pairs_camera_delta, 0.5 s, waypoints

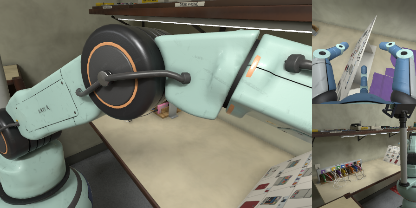R 380 108 309, 42 14 90, 56 74 -37, 84, tips 0 -50 147, 43 25 146, -43 25 146. Base. Camera 536, 1 -89 -46

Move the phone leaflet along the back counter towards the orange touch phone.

position x=-8 y=+26 z=+36 grip=+1 thumb thumb_x=+0 thumb_y=+0 thumb_z=-1 index index_x=+0 index_y=+0 index_z=+0 middle middle_x=+0 middle_y=+0 middle_z=+0
